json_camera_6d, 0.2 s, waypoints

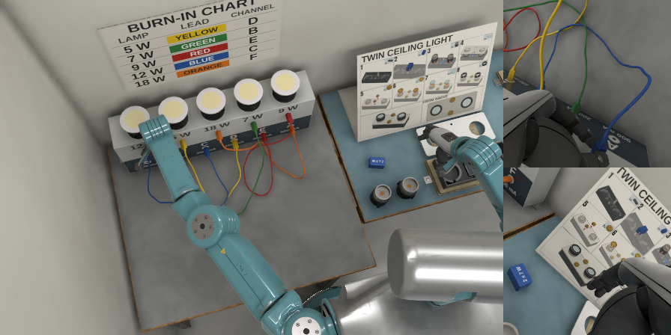R 500 -36 1392, 3 43 90, -27 -87 42, 96, tips 15 -12 123, 21 106 124, 4 106 125. L -289 -40 1407, -69 5 73, -72 -21 -66, 2, tips 20 -36 124, 18 -62 127, 6 -46 62. Base. Camera 1445, -1 -36 -93
{"right": {"position": [0.500, -0.036, 1.392], "rotation": [-0.963, 0.252, -0.091, -0.267, -0.869, 0.416], "gripper": 0.096, "thumb": [0.015, -0.012, 0.123], "index": [0.021, 0.106, 0.124], "middle": [0.004, 0.106, 0.125]}, "left": {"position": [-0.289, -0.040, 1.407], "rotation": [-0.115, 0.977, -0.178, -0.719, -0.206, -0.664], "gripper": 0.002, "thumb": [0.020, -0.036, 0.124], "index": [0.018, -0.062, 0.127], "middle": [0.006, -0.046, 0.062]}, "base": [0.000, 0.000, 0.000]}

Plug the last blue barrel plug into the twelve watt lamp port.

{"right": {"position": [0.500, -0.036, 1.392], "rotation": [-0.963, 0.254, -0.085, -0.267, -0.875, 0.405], "gripper": 0.096, "thumb": [0.015, -0.012, 0.123], "index": [0.021, 0.106, 0.124], "middle": [0.004, 0.106, 0.125]}, "left": {"position": [-0.280, -0.039, 1.396], "rotation": [-0.111, 0.979, -0.171, -0.718, -0.198, -0.667], "gripper": 0.004, "thumb": [0.019, -0.035, 0.124], "index": [0.017, -0.063, 0.127], "middle": [0.006, -0.045, 0.062]}, "base": [0.000, 0.000, 0.000]}
